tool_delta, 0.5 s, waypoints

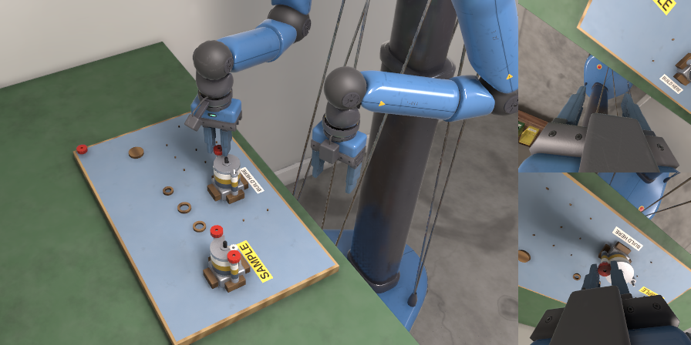R -87 880 989, 0 100 0, 96 0 -28, 24. L 153 867 881, 0 100 0, -81 0 59, 67. Base. Camera 1004, 0 70 72, 100 0 0

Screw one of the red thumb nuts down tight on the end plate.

R500500500500501505515 L500500500
